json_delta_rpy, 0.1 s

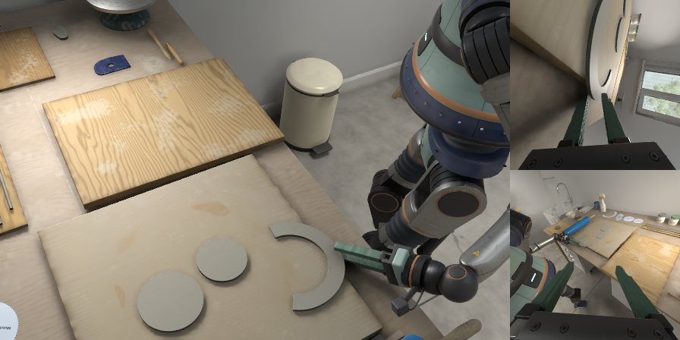R 416 -93 410, -5 85 -52, 97 -9 -24, 80. L 213 459 27, 89 -28 -37, 41 9 91, 24. Camera 278 1103 917, 14 -66 -74, -96 -27 6

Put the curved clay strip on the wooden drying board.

{"left": {"position": {"x": 4.2, "y": -2.1, "z": 0.7}, "grip": 0.26}}
